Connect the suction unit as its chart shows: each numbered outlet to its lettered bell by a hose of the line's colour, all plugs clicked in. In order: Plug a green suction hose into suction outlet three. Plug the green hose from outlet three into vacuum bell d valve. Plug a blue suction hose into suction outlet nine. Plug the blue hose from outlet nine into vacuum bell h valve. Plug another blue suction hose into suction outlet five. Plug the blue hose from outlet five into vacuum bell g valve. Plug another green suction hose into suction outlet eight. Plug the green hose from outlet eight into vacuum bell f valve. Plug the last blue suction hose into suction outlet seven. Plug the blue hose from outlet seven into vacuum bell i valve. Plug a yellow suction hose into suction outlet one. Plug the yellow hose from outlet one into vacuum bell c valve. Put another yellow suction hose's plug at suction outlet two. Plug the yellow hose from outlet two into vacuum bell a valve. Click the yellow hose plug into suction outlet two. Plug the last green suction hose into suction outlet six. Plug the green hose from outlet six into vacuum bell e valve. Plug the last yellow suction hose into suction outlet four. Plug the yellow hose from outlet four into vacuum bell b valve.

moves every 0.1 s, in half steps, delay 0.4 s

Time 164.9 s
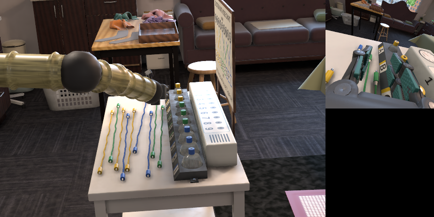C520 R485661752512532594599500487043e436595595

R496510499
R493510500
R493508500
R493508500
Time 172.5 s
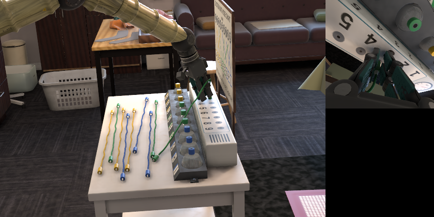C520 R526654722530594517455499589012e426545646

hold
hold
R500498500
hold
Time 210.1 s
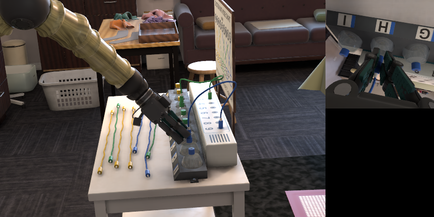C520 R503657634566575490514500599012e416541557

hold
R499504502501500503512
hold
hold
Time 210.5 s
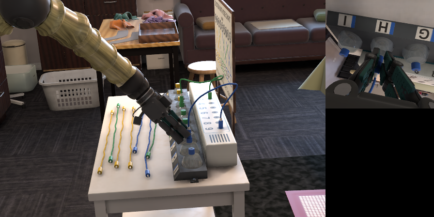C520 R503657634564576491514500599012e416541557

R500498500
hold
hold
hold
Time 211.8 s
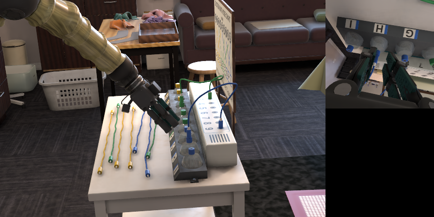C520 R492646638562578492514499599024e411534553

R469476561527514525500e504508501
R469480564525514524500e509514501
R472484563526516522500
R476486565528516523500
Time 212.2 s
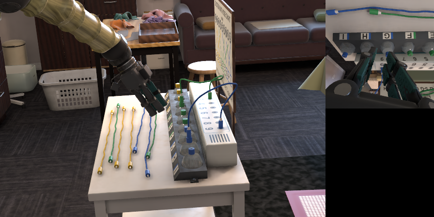C520 R484637647552586499525487596024e408530553

R477488567528516523500
R480490566528516523500e516524508
R482492567528516523500e519530508
R486496568527514525500e522534510
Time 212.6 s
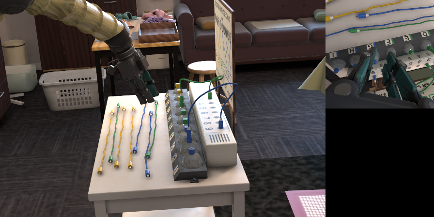C520 R477632661535593512540473588024e410531554

R489498567528514523500
R491502568528516523500
R492502569528516523519
R495504569528516523500e524546514
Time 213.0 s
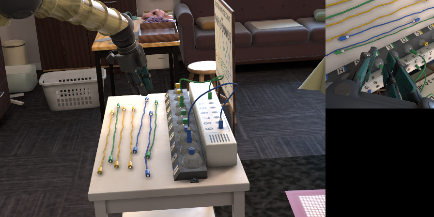C520 R472630676522594527556465575024e413535556

R499508567528516523500
R500512565528516523500
R502512566529516522500
R503514567529516522500e524560514
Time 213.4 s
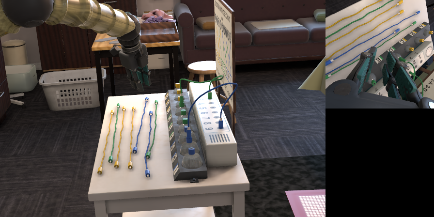C520 R470629688511590541568463563024e418541560

R504516565528516523500e524568514
R507520562528516523500
R507524562528516523500
R507526562529516522500
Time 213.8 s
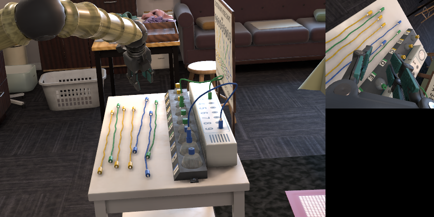C520 R470631704501580560582465545043e423551564

R505530561529516522500
R506538557528518523500e516598516
R506544552528518523500
R503552545528516523500
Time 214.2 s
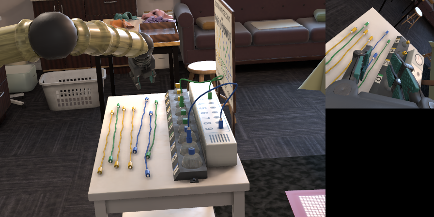C520 R471634716497569573591472531043e428564568

R503560536529516522500
R502566523526516519500
R503568507519512515500
R502548501513508509500
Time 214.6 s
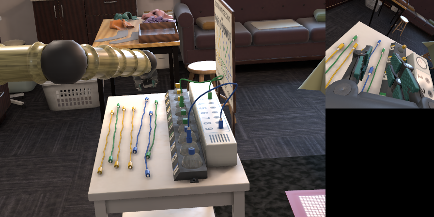C520 R473642731496550586598486513043e431583572

R500522500
hold
hold
hold
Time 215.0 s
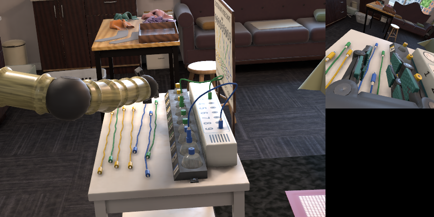C520 R474655736499535594600499502043e430607573

hold
hold
R500502500
hold
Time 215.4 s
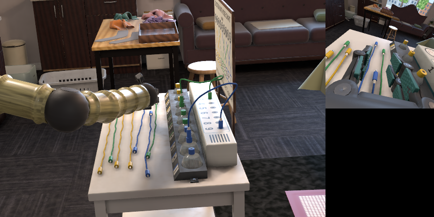C520 R474658736500532595600500500043e429612572

hold
R499502502500500500476
R503524507
R505546511500498500500e496542517
R503550509e494544516
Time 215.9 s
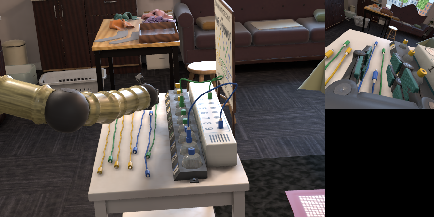C520 R474658736500532595600500500043e429612572

R501538506e494532508
R499522502e497520505
R497516501e497512501
R497510501e497510501
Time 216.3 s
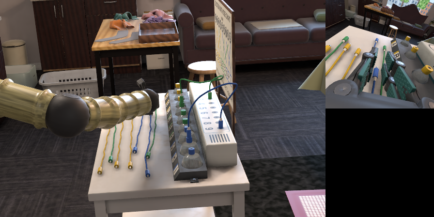C520 R475665737499532595600500501019e429616574

R496510499
R496510499
R497512501
hold
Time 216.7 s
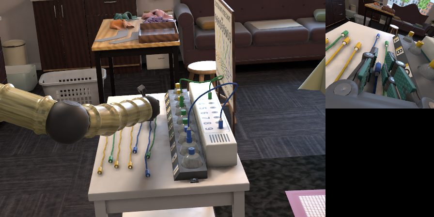C520 R474669737499532595600500501019e428621575

hold
hold
R499506502499500502490
R499506502497500501490
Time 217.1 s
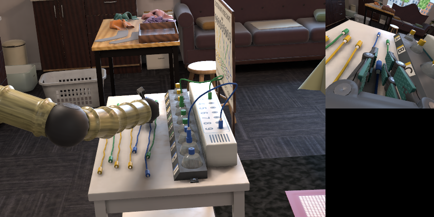C520 R474671737499531595600500501019e427623575

R499506502497500501490
R497506501499500502493
R497506501500500500493
R497506501500500500493
hold
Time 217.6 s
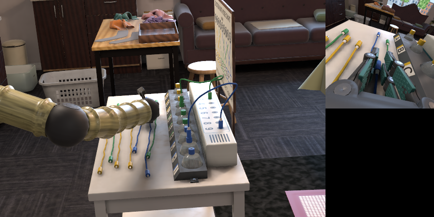C520 R474671737499532595600500501013e427623576

hold
R497476501494496498500
R497446501487492494500e521422502
R499428502482488488500e527394511
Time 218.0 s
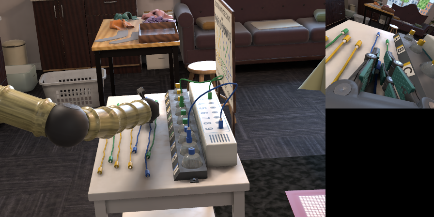C520 R474671737500531595600500501012e427623575

R498432503475484483500e526380519
R498434503471482483500
R499434502471482483500
R499434502471482483500
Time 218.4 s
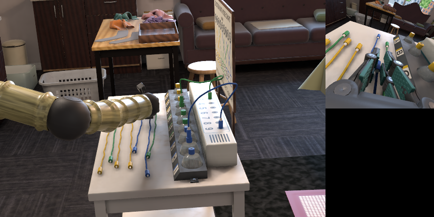C520 R474666737498535594600498503012e429616575

R497434501469480482500e505388539
R497436498469480482500e501400539
R497438498470482480500
R498438496472482481500
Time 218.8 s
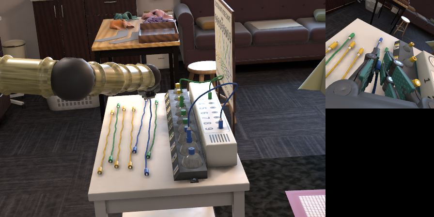C520 R473652738492552585598487517012e434590580

R496438495471482483500
R497440491469480482500e487422537
R497442483469480482500
R501450477471482483500
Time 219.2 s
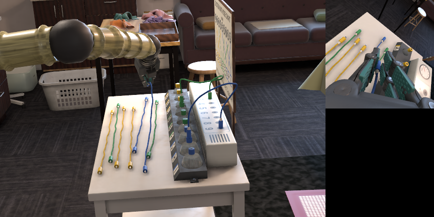C520 R473638737491571570592479533012e434568588

R508456469472482481500
R521466468472480481500
R531476468469480482500e489464534
R539486471469482482500
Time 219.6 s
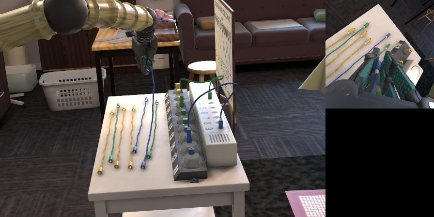C520 R473626734493585552583476551012e431551595

R542494473470482480500
R547496473470480480500
R548498474470480480500
R549502477472482481500e496488543
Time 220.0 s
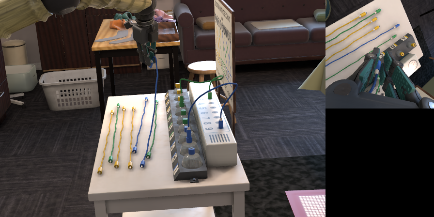C520 R477618727499595533572478566012e428540600

R550504476472482481500e496490543
R550504476470482480500e494492544
R552504477470482480500
R564508473475484483500
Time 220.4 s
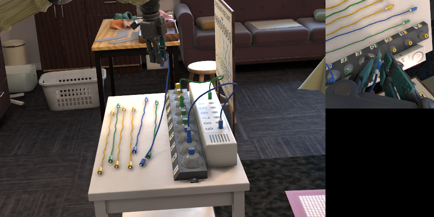C520 R487617721510599512559484579012e426534609

R578510466482488488500
R587518460490494493500e516534513
R593526458e522550507
R586548461e523558508
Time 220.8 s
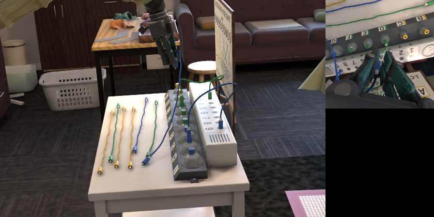C520 R498618715523597494546495589012e425533618

R573566469e521562512
R545574482499498497500e517552511
R517570492e514540507
R501544498
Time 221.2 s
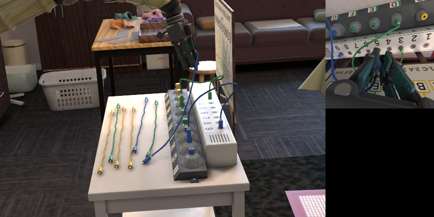C520 R517621706528595487541500591012e428539622

R497518501
hold
hold
hold
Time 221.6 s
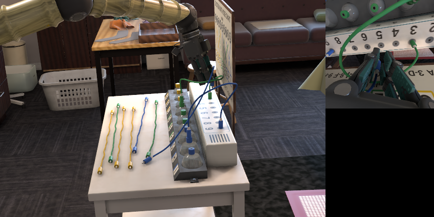C520 R528635702529595487541500591012e432550624

hold
R499530502499500497500
R499560504501500496500
R501562503
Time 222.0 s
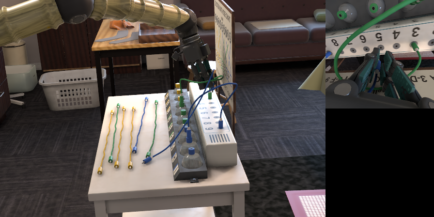C520 R528637702529595487541500591012e432551624

R500542500e506522502
R498526499e504516501
R497518501e503512499
R499518502
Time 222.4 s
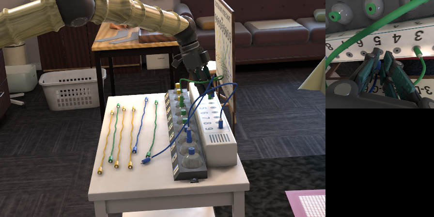C520 R528644702531594487541499591012e433553625

R500520500498500499500
R500522500
R500526500
R501524498504500508500
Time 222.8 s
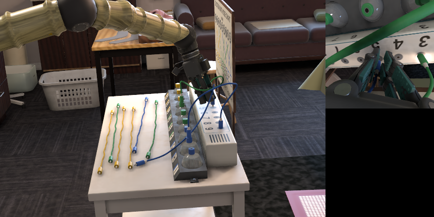C520 R528651702531594487541499591012e433557625

R501522498506500513500
R501522498504500512500
R500524500
hold
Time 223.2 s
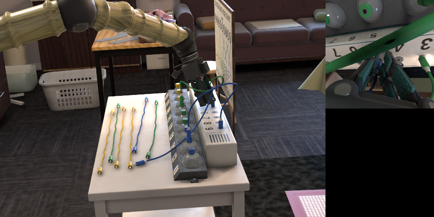C520 R527653702533594486541499591012e434558626

hold
R498510499
R498500499
R498496499
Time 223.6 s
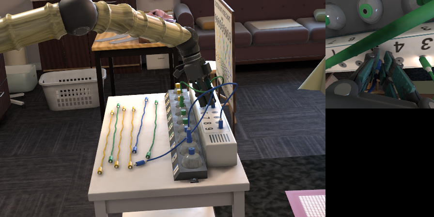C520 R528654702528595488541499591012e434560626

hold
hold
R497496501500500500512
hold
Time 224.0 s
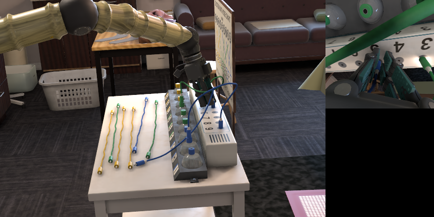C520 R528654702527596489541499591012e434560626

hold
hold
hold
hold
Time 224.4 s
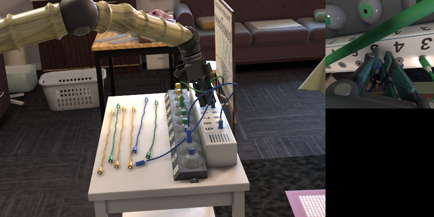C520 R528654702527596489541499591019e434560625

R495482504e499494494
R486448507e496474488
R482416509e488452485
R480398508e485442490
R480394508e483442489
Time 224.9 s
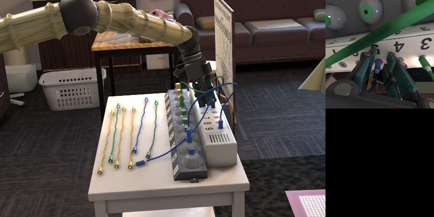C520 R528653702527596489541499591024e434559625

R477394509e482444491
R461406515e481444489
R436424527
R416448536501500503500
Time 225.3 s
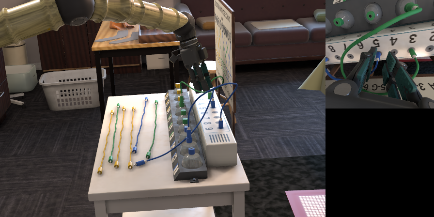C520 R524638704527596489541499591024e432551623

R404470539499498504500e480456494
R399486536499492512500e487470494
R396494529499486523500e496488492
R397498511498482532500e501500477
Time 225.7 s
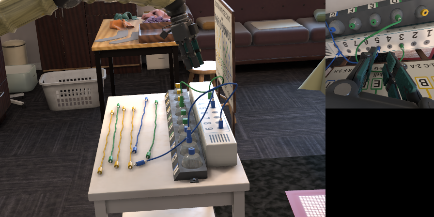C520 R515618707527596489541499591024e428538620

R400500481497478534500e504504457
R416502446498478535500e506508434
R438504416498480535500e506516420
R461506400497480537519e506526415
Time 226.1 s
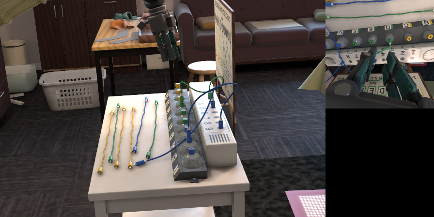C520 R497613714522597490537501593024e424530618

R477510393497480537500e507532418
R487516390498480535500e506534422
R489520390497478534500e504538428
R491526391497478534500e505542438
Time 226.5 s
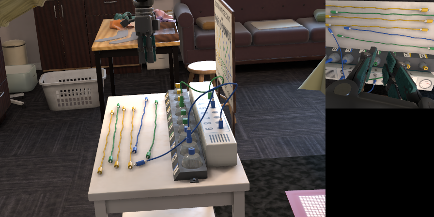C520 R476613704498599490519511598024e425531604

R493534392497480534500e505544446
R496540394496480536500e503544452
R497544397496478536500e505546460
R499550401497478534500e502530475
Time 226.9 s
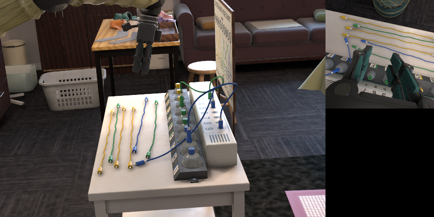C520 R472615681476596486500514599043e425538587

R501556402497478534500e499504497
R500560406497478534500e502490518
R501564412496478531500e506486535
R502576422496478531500e514496555
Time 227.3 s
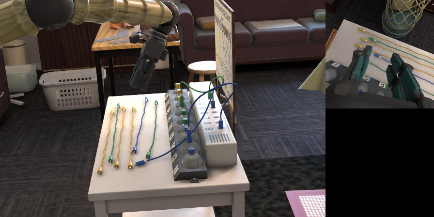C520 R471623658456587479481513597043e426547576

R504588436496478531500e522512575
R506590456497482527500e525530574
R503580478497486519500
R500556493498490511500
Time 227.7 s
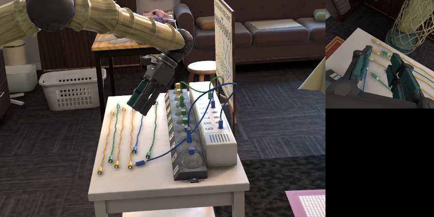C520 R471634640441575471465509593043e426546578

R499526497
R500506500
R499500502500500500500
hold
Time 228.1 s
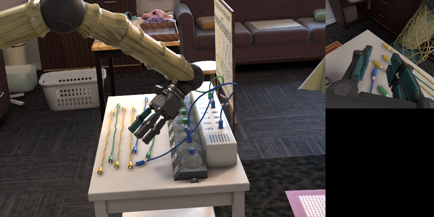C520 R472654628430560460451501587043e431552591

hold
R492528502501498498480
R484554502
R487558501
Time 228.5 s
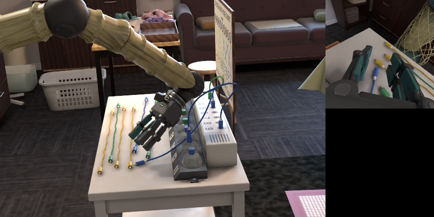C520 R472657628430559459449500586043e432555593

R494544501e507526504
R496532502e504522501
R497522501
R499514502
